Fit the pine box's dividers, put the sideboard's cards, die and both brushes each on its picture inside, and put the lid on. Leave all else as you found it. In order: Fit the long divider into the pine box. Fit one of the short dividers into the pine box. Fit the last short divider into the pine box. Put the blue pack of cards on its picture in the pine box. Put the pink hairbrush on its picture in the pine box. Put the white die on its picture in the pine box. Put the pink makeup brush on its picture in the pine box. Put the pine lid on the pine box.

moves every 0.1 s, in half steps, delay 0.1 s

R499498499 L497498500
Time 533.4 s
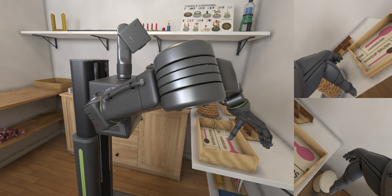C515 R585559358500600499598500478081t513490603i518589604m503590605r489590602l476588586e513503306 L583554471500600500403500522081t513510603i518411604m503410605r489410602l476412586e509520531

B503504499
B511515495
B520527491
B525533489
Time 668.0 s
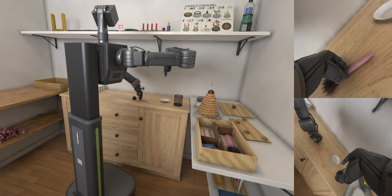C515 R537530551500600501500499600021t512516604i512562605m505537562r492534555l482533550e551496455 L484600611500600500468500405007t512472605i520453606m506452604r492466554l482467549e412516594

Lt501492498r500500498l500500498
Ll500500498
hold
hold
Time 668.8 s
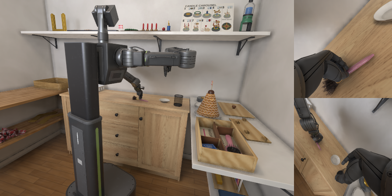C515 R536530551500600500499500600021t512516604i512562605m505537562r492534555l482533550e550496453 L484599611500600500468500405004t513470604i520455605m505452604r492466551l482466546e411515595

R456498434 L484402507500520500500t500495498i499503499m500503499r500499499l500500499e459436521
R461500446 L474408514500538500500t500502501i500499501m501500501r500500505l500501504e440434522
R474500464 L464420521500552500500t500501502i500501501m501502502e425436520
L459430526499560499500t500500502r500501505
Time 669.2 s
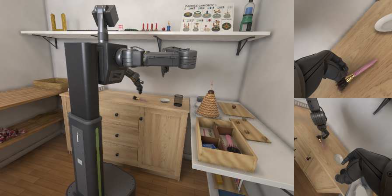C515 R530530541500600501500499600021t512516604i512562605m505537562r492534555l482533550e549496445 L483584612500600500460500408000t512465603i520457605m505455604r491466551l482466546e405506598

L454434528499564499500t500497501m500504501
L453436529499566499500t500497499i500503499m499502499
L459444523500558500500t501493498i499504499m499504498r500500499l501500499
L473462515t501492498m500504498r500500498
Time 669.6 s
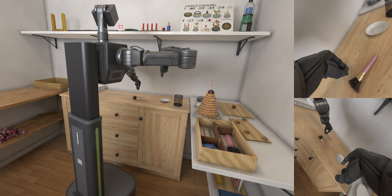C515 R528530539500600500500500600021t512516604i512562605m505537562r492534555l482533550e548495444 L476574616500600499432499426000t512466605i520458606m505457606r492467556l482467550e392497600

L484480507500520500500t501495498i499502499m500503499r500500497l501500498
Lt501497499i500501500
Lm500502499r500499499
Lt501495499m500502499
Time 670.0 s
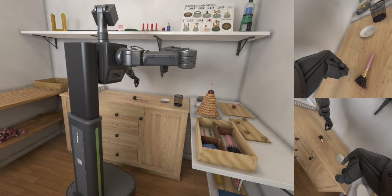C515 R528530539500600500500500600021t512516604i512562605m505537562r492534555l482533550e548495444 L473570618500600500421500438000t512465605i519460605m505458605r492467553l482467548e386493600

L499498499
Lt501496499
Lm500501500r500500501l500500501
Lt500497499
Ll500500501
hold
hold
hold
hold
Lr500500501
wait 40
L501506496500494500500i499500500
L507512493500486500500t500502500i501495501m500496500l500500501
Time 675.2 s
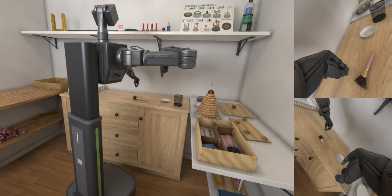C515 R528530539500600500500500600021t512516604i512562605m505537562r492534555l482533550e548495444 L473569618500600499421499439000t512466605i520459605m506458606r492466555l482467549e386493600

L519526488500474500500t500511500i501487501m501487500
L529538483500462500500t500517500i502482501m501484500r500500501l500500501
L539552476501450499500i500483500m499485500
L546558472501442499500i499489499
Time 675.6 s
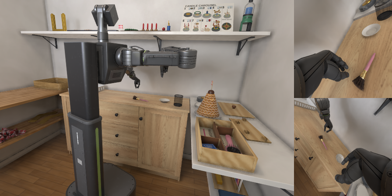C515 R528530539500600500500500600021t512516604i512562605m505537562r492534555l482533550e548495444 L475573617499600499428499431014t512474605i521449607m506447606r492466555l482467550e390496600

L544564474501444499500e589556486
L539562476501452499500t500502499
L523556483503468500500
L511546489
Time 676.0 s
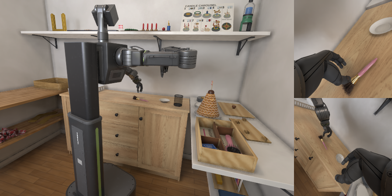C515 R528530539500600500500500600021t512516604i512562605m505537562r492534555l482533550e548495444 L482582613500600499451499413032t512483605i520438606m505438606r492466556l482467550e402505599

L503530494
hold
L497506500500498500500
hold
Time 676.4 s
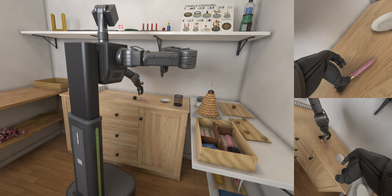C515 R528530539500600500500500600021t512516604i512562605m505537562r492534555l482533550e548496444 L484588612500600500458500409033t512484604i520438606m505438606r492466556l482467550e407509597

hold
hold
L499510499
L499522499499498499500
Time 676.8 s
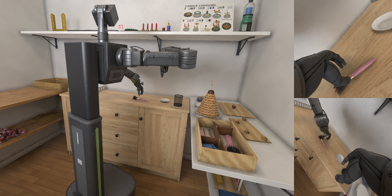C515 R528530539500600500500500600021t512516604i512562605m505537562r492534555l482533550e548496444 L484589612500600500458500409033t512484604i520438606m505438606r492466556l482467550e407509597

L499534499
L499542499
L499544499501498499500
L499546499e517526489
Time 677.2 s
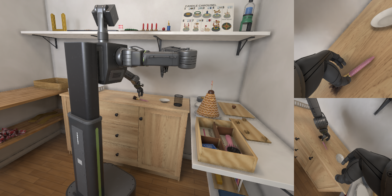C515 R528530539500600500500500600021t512516604i512562605m505537562r492534555l482533550e548496444 L484594612500600499459499409033t512484604i520438606m505438606r492466556l482467550e408512596

L499540499
L497534500500500500500
L499522499
hold
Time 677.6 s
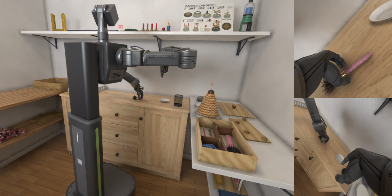C515 R528530539500600500500500600021t512516604i512562605m505537562r492534555l482533550e548495444 L485600612500600500460500408033t512484604i520438606m505438606r492466556l482467550e410516595

hold
L496500499t500498501i500504500m500504500
Lt500495501i500506500m500506500
Lm500506499
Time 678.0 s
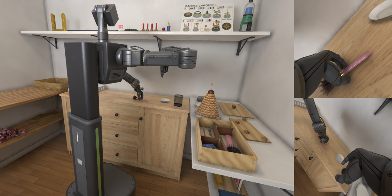C515 R528530539500600500500500600021t512516604i512562605m505537562r492534555l482533550e548495444 L484601612500600500460500409030t512483605i520440606m505440606r492466556l482467550e410517594

Lt500494500i500506500m500506500
Lt500494500i500506500m500506500
Lt500494500i500506500m500505500
Lt500494500i500506500m500506500
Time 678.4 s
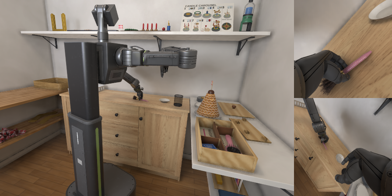C515 R528530539500600500500500600021t512516604i512562605m505537562r492534555l482533550e548495444 L484601612500600500460500409018t512477605i520446606m505447606r492466556l482467550e410517594

Lt500494500i500506500m500506500
Lt500497499i500504499m500501499
Lt501492498m500502498r500500499
Lt501487496i499504498m500504497r500500497l500500498
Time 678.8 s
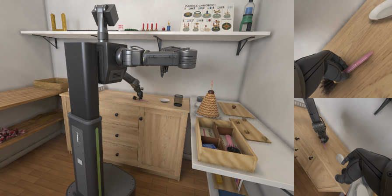C515 R528530539500600500500500600021t512516604i512562605m505537562r492534555l482533550e548495444 L484601612500600500460500409011t512474606i520451606m505450606r492466556l482467550e410517594

Lt502485495i499506498m500506497l501500498
hold
Li498507497r500500498l501500498
Lm499507497r500500498
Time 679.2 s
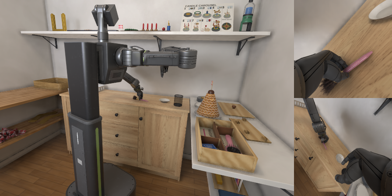C515 R528530539500600500500500600021t512516604i512562605m505537562r492534555l482533550e548495444 L484601612500600500460500409009t513472605i521450606m506450605r492466553l483467548e410517594

Lr500500498l500500498
hold
Li499507498r500500498l500500498
hold
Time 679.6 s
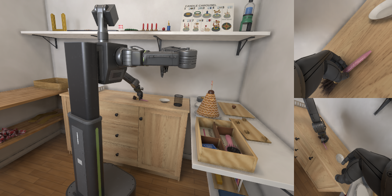C515 R528530539500600500500500600021t512516604i512562605m505537562r492534555l482533550e548495444 L484601612500600500460500409009t512472605i519450605m505451605r492466551l482467546e410517594

L499496499
L499484499t501487496r500499498l500499499
L499466499
L497436500
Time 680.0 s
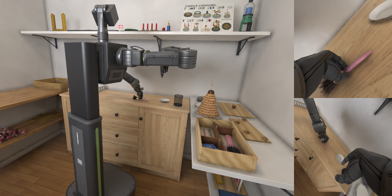C515 R528530539500600500500500600021t512516604i512562605m505537562r492534555l482533550e548495444 L484600612500600500460500409009t513472605i520450606m505450605r492466548l482466544e410517594

L496412496e480446517
L492390477500506500500e471432519
L488378456500512500500r499499499l500499499e470426518
L484372435500518500500e463418516
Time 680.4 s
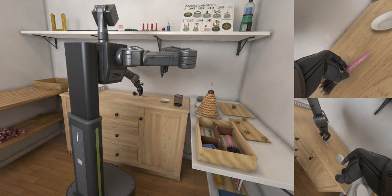C515 R528530539500600500500500600021t512516604i512562605m505537562r492534555l482533550e548495444 L484587611500600500459500409009t513472605i520450606m505450605r492465548l482466544e407510597

L480368422500522500500
L479368412499524501500
L477370411499524501500e472418502
L479376415499524501500e482406495
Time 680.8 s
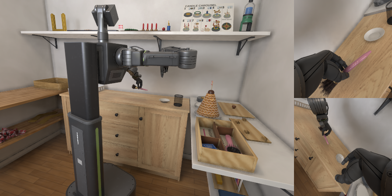C515 R528530539500600500500500600021t512516604i512562605m505537562r492534555l482533550e548496444 L482570601501600500450501413009t513472605i520450606m505451605r491464547l482465543e401498599

L480388422499522501500e487404490
L483410436499518501500e495412486
L487434452499512501500e499426484
L491460470e500448489
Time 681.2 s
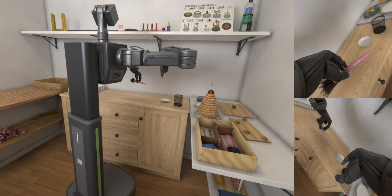C515 R528530539500600500500500600021t512516604i512562605m505537562r492534555l482533550e548495444 L479551588501600500440500420009t513472605i520450606m505451605r491464547l482465543e398484598

L495480486500504500500
hold
L497496497
hold
